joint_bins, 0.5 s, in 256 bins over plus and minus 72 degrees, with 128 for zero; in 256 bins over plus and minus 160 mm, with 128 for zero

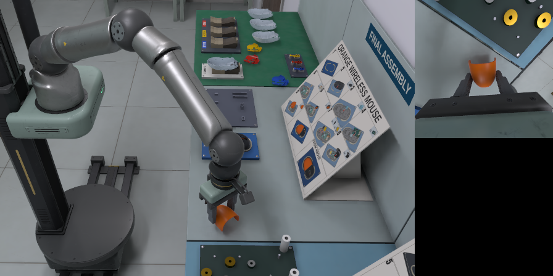R joints 29 58 -19 66 19 60 2, 551 -422 846, 0 0 -100, -79 -61 0, 51. Torso joints 498. Base. Camera 494 -1045 1648, 2 75 -66, 100 0 2

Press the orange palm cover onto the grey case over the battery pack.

111 106 132 160 121 117 107 109 128 128 128 128
